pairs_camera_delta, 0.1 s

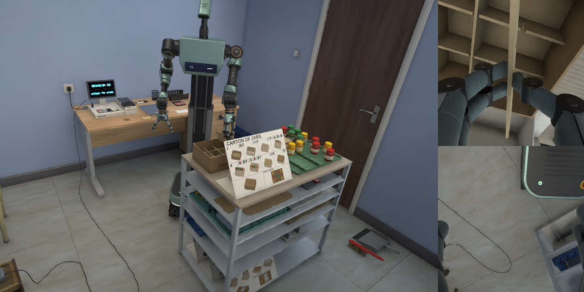R -450 -127 2296, -8 89 44, 100 5 8, 126, tips 0 -75 146, 12 74 147, -12 74 147. L 65 -57 1785, 0 97 26, 66 -20 72, 0, tips 0 7 145, 12 -7 146, -12 -8 146. Base. Camera 1751, 9 -89 -45

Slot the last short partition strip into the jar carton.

R: position x=+0 y=+0 z=+0 rotation rx=+0.0 ry=+0.0 rz=+0.1 index index_x=+0 index_y=+0 index_z=+0 middle middle_x=+0 middle_y=+0 middle_z=+0 | L: position x=+0 y=+15 z=+8 rotation rx=-0.7 ry=+7.6 rz=+3.8 thumb thumb_x=+0 thumb_y=-24 thumb_z=-15 index index_x=+0 index_y=+20 index_z=-10 middle middle_x=+0 middle_y=+20 middle_z=-11 | base forward=+0 left=+0 turn_left=+0.0
